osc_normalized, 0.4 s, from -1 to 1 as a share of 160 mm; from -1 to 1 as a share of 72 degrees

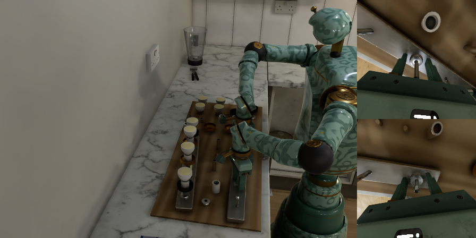R 377 109 951, 0 0 -100, 39 -92 0, 48. L 375 340 953, 0 0 -100, 40 -92 0, 48. Base. Camera 373 1375 1821, 18 -84 -51, -98 -20 -1

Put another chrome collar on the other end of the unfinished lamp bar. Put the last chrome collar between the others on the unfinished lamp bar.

[-0.009, -0.106, 0.398, 0.020, -0.029, 0.114, 0.14, 0.176, 0.158, 0.225, 0.013, -0.040, -0.047, 0.08, 0.000, 0.000, 0.000]
